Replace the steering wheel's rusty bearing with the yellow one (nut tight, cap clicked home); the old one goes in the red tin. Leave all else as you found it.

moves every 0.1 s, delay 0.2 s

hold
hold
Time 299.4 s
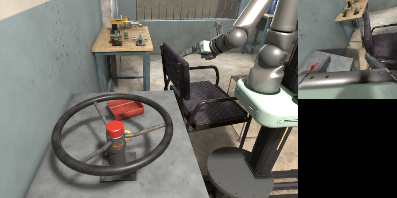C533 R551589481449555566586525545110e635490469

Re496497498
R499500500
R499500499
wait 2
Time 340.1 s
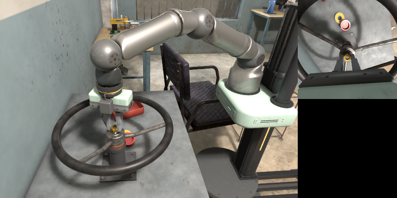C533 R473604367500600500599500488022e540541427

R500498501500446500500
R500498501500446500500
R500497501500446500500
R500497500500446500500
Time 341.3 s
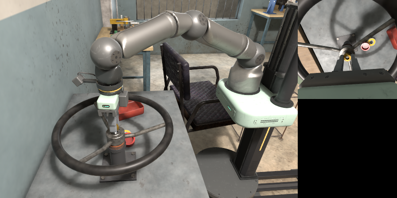C533 R473603367500600500507500600022e537543432

R511469521
R517472533
R521480541500501499500
R523486546e518461546
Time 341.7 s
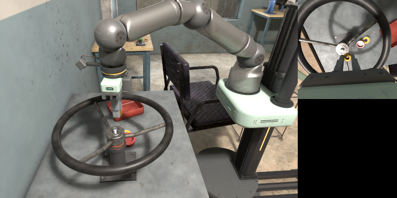C533 R476592374499600500507500600022e539535437

R524492546e521465544
R524499546500501500500e524469539
R524504546
R524510546501501499500
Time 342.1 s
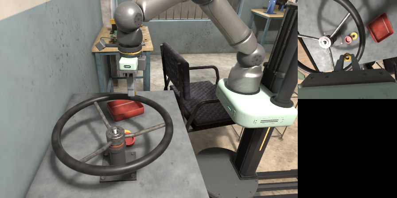C533 R488587397499600500509500600022e550514461

R523516545
R521523542500501500500
R520528539
R518533535
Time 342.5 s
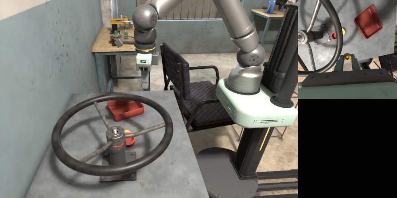C533 R498595417499600500510500599022e562504473

R515538531500501499500
R513543526
R511546521501501500500
R508548516
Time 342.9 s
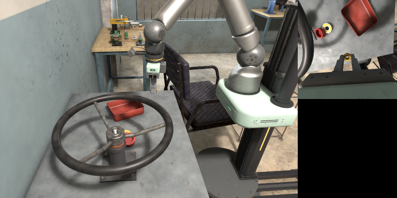C533 R505612431500600500512500599022e564504479

R505550511500501500500
R504549507
R502545504
R501535502
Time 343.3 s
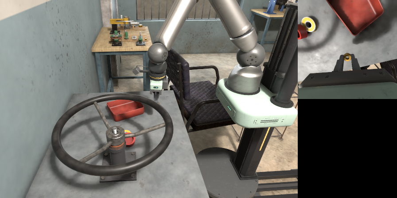C533 R508634436501600500513500599022e554510479

R500524500
R500515500
R500509500
R500504500
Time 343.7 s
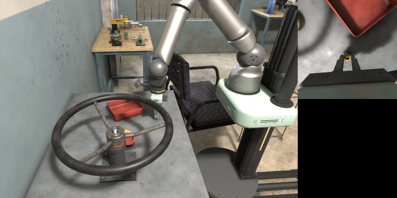C533 R508645437500600500513500599022e548515477

hold
hold
R500501500500500500520
hold
hold
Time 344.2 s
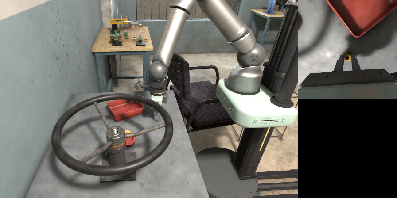C533 R508647437500600500513500599022e547517477

hold
R500496500
R500488500
R499476500500500502500
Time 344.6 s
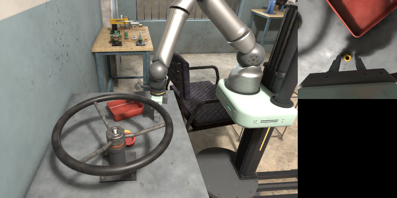C533 R508647437500600500513500599042e547517476

R498463499500500504500
R498454497500499505500
R496450495499497507500
R494450491499497510500
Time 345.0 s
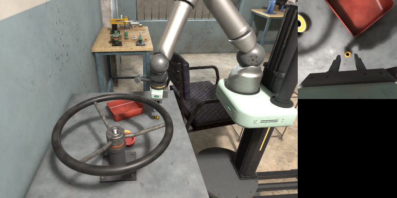C533 R508637436497600500513500599042e554511478

R492451488500497510500
R490452484500497510534
R487454480500498510500
R485458474500498510500
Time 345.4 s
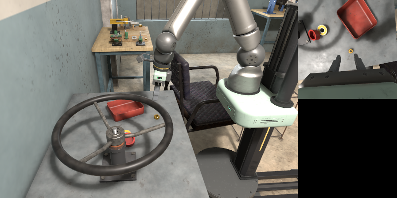C533 R505614433483599499508502600042e570500477

R483463468500497510500
R480469463500497510500
R478476459500497510500
R477484457500497510500
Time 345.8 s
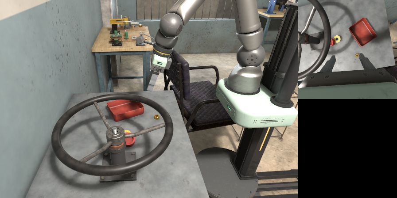C533 R498593419466594498503503600076e579496470

R477491455501498510500
R476498453501498510500
R475504454500497511500
R476509455500497511500
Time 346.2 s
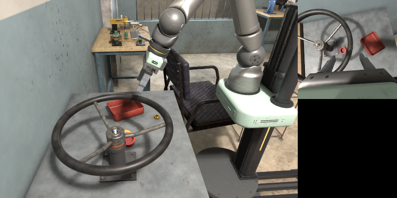C533 R489587402455589497499503600076e572499464

R477513456501498511500
R478517457501498510500
R480521460501498509500
R484523469500499506500
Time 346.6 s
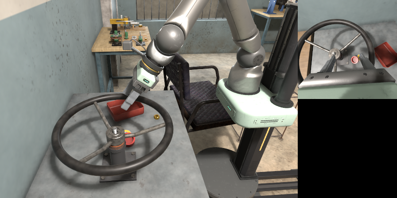C533 R477592379440580496495501600076e559509447

R490525481500499503500
R495524492
R498523497
R500519499
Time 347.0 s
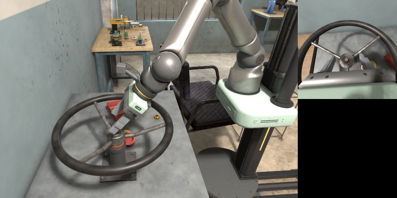C533 R471602368434575496493500600076e553518438

R500513501
R500508501
hold
R501501500
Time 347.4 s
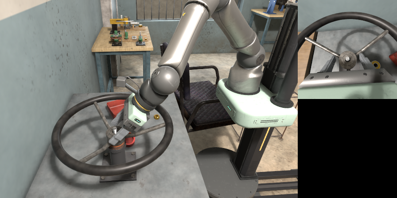C533 R471609367434575496493500600076e552520436

R501500500500500500460
R500500500500500500460
R500500500500500500460
R500500500500500500490
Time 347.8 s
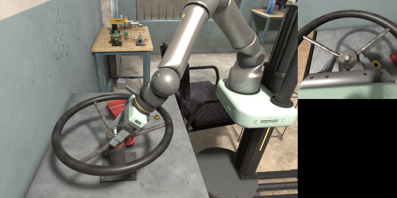C533 R471610367434575496493500600057e552520436

R500500500500500500490
R500500500500500500490
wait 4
R500493500e499498505
R500486500
R499476500
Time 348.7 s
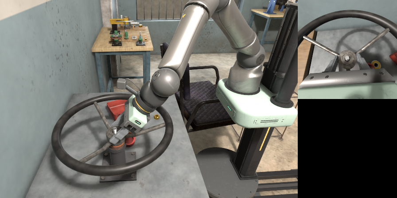C533 R471610367434575496493500600058e552520436

R500471500
R500472500
R502471500
R507472498
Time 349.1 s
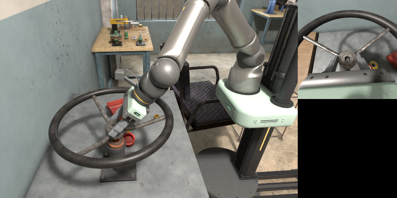C533 R471600367435576496493499600058e553517439

R514476494
R528484487500499501500
R542492480500497501500
R549499477500497501500
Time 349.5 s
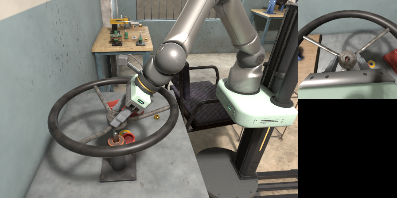C533 R477592364435575496493500600058e558513439

R549505477500497500500
R548511478500497500500
R547514479500496500500
R546520479500496500500e506504485
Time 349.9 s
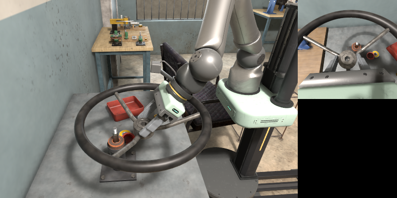C533 R499595354434575493489500599058e566510434

R543525480500497500500e503508482
R539531482500497499500
R535535484500496499500
R528541488500497500500
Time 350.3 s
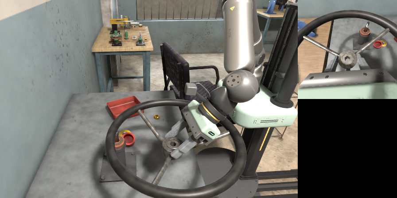C533 R515605346434575490485500599058e568512428

R523545490500497500500
R516546494500497500500
R510543497
R505534499501499500500
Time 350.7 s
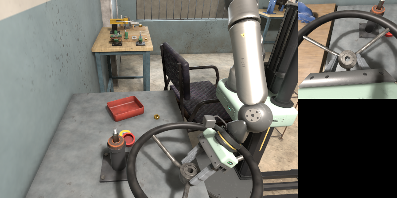C533 R527625341435575487480500598058e568519417

R502523500
R501512501
R501506501
hold
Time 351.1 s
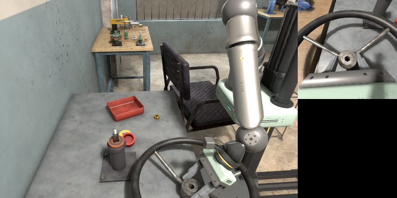C533 R528640340436575487479499598058e565528409

R501498501
hold
hold
R500501500500500500518
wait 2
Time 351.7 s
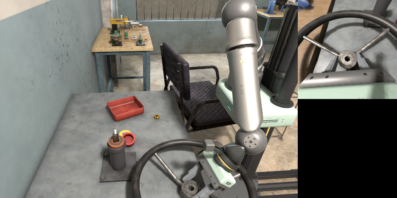C533 R528641340435575486479500598058e565530408

hold
hold
hold
hold
hold
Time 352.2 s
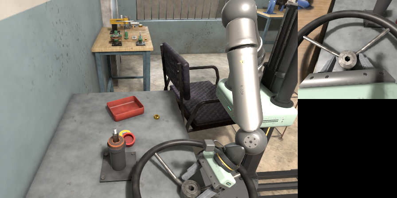C533 R528641340435575486479500598076e565530408

R500496500
R500488500
R498478503498501499500
R494471507496503496500e498480522
R490471511493506494500e494479527
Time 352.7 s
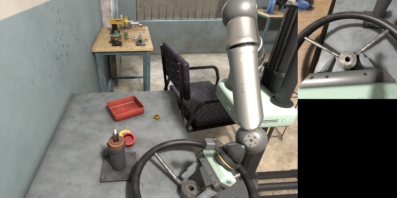C533 R528639340435575486479500598076e566528409

R487478514491508491500e493481529
R485483515490509489500
R484486517489510489500
R484488518489510489500
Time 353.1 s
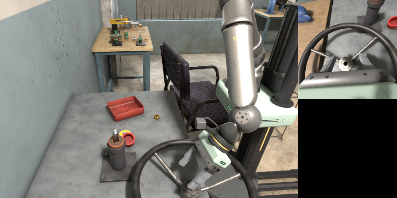C533 R524627344441579484488511599076e564519420

R484489518490510488500
R483490518491510488500
R483491518491511488500
R483492519491511488500
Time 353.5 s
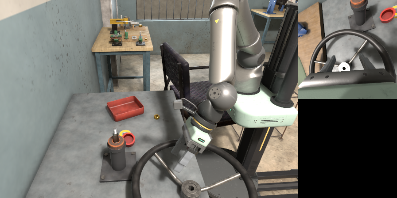C533 R517622352453585478506528596076e561514433

R482493519492511488500
R482494519492511488500
R482495519492511487500
R482495520493511487500
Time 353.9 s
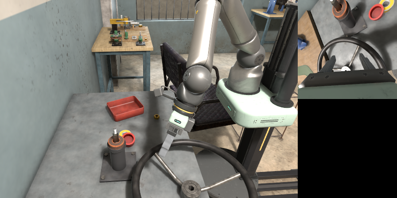C533 R510618360465590474528537589076e556513445

R482496520493511487500
R482497520494511487500
R482499520494511487500
R482500519495511487500
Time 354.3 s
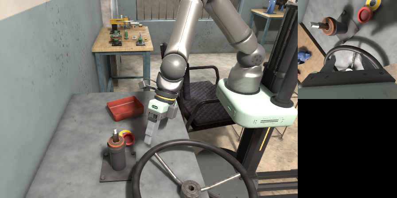C533 R502616369478592468550539577076e548516459

R482500520495511487500
R482502519495511486500
R482504520496511486500
R482506519497512486500
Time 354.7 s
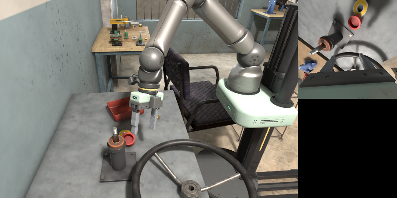C533 R493615379492592462572531562076e539525472

R483508519497512486500
R484512518497511486500
R485515516498511486500
R488521513499509487500
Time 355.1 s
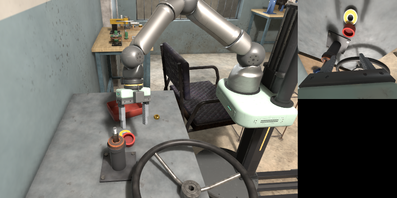C533 R485618388505591458587516546076e533534479

R491529510499507490500e486529506
R494529506499505494500
R498522503
R500512500
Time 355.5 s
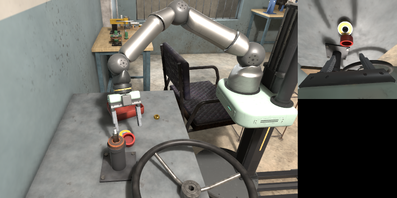C533 R480629393516588455594501534076e528545481

R500505500500500500500
hold
hold
hold
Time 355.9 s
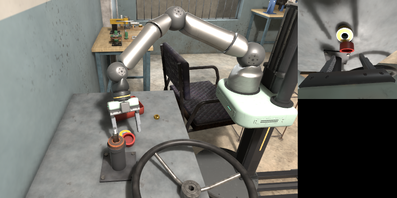C533 R480634393516587454594500533076e527547481

R500505500
R500510501500501500500
R500516501
R500518501500501500500
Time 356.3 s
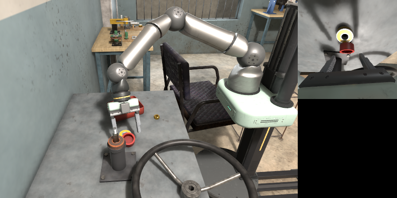C533 R479636394516587454595500533076e526548481

R500517500
R500514500
R500510500
R500506500
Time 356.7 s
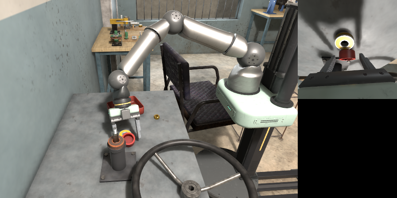C533 R479643394515587454595500532076e525552481

R500503500
hold
R500500500500500500460
R500500500500500500460
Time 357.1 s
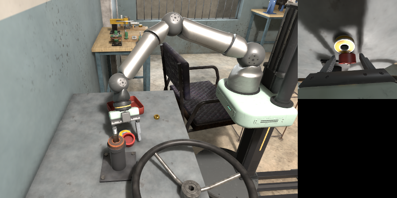C533 R479645394515587454595500532076e525553481

R500500500500500500460
R500500500500500500490
R500500500500500500490
R500500500500500500490
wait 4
R500492500
R500484500
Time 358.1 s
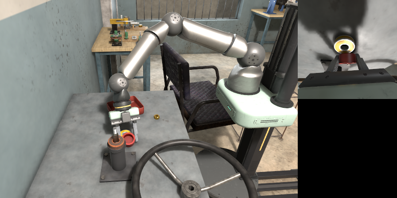C533 R479645394515587454595500532051e525553481

R502480501501498503500
R504480503502496506500
R507484505503493510500
R508489506504490513500
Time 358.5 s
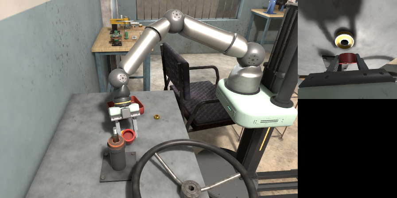C533 R480638394513588455594503534051e527546482

R510493507505489514500
R512495508505489514500
R512497509506489514500
R512498508506489514500
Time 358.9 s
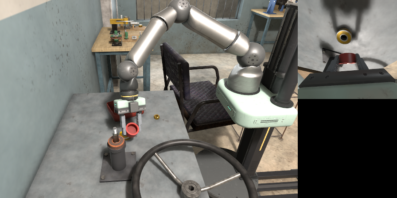C533 R483634396503592461587516546051e532538482

R512498508507488514500
R512498508508488513500
R513499508508489512500
R513500508508489513500
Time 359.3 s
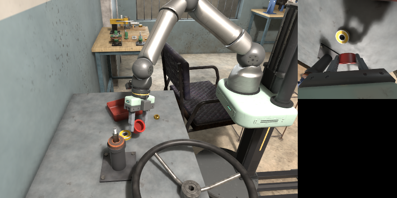C533 R489633400489594469573529562051e539526479

R512500508508489513500
R512501508509489512500
R512501508510489511500
R512501508510489511500
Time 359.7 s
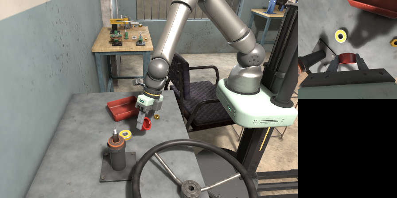C533 R494633404475594477554533577051e548515470

R512501508510489511500e523485470
R513502508511489511500e521489472
R512502508512489511500e516493478
R512503508512489511500
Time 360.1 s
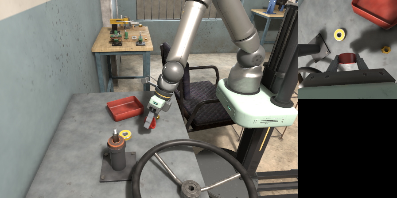C533 R500633408462591486534528590051e558508457

R512504508512490510500
R511504507512490510500
R512506508513490510500
R512509508512491508500
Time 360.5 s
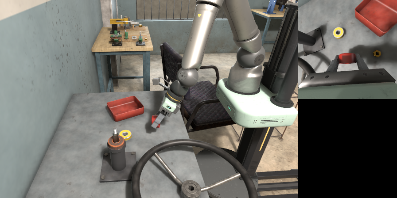C533 R505635411449586495515515598051e563506450

R508514504507495505500
R505518502
R502516501
R501511501
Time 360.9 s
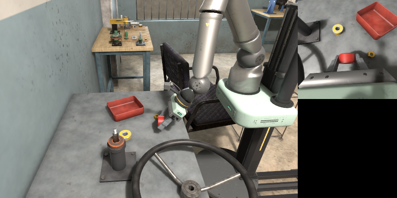C533 R510640414439579501502500600051e559510444

hold
R500502500
hold
hold
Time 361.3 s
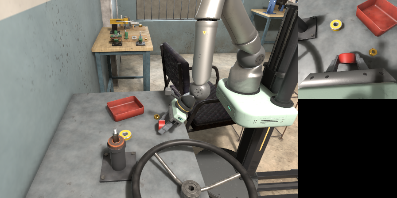C533 R511644414439579501502500600051e557512444

R500501500501499500529
R500501500501499499500
R499501500500500497500
R499501501500500495500
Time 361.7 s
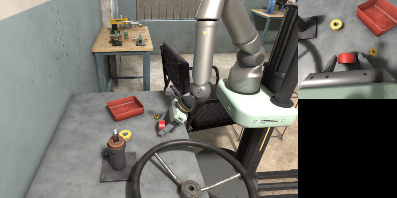C533 R511644414439579501501499600080e557513443

R500501501500500490500
R501501501500501486500
R502501500500500484500
R501501499499500484500e499498509
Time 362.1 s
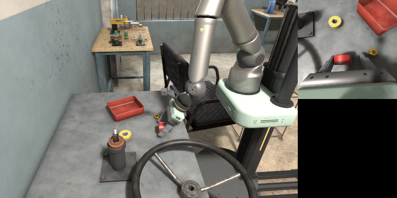C533 R511645415451587502502499600080e559510445

R500501499499500484500
R500502501500500483500
R502502500500500482500
R503501500499500481500
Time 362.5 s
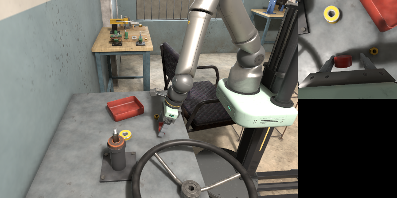C533 R511645414474597501502499600080e555511452

R503500499499499482500
R502500500500499482500
R502500500500500482500
R502499500499500482500
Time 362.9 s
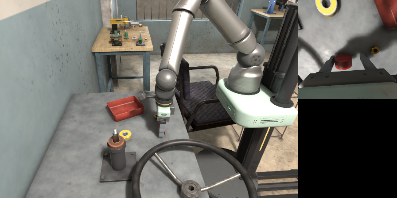C533 R512645414501600501501499600080e543520467

R502499500499500482500
R501499500500500482500
R501498500500500482500
R501498500500500483500
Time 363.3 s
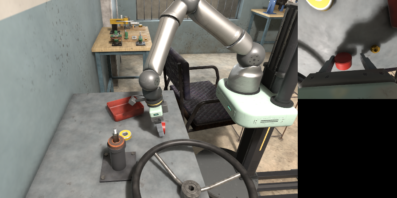C533 R512644414529596500501500600080e534532473

R501498500500500484500
R501498500500500484500
R501499500499500487500
R501499500500500492500
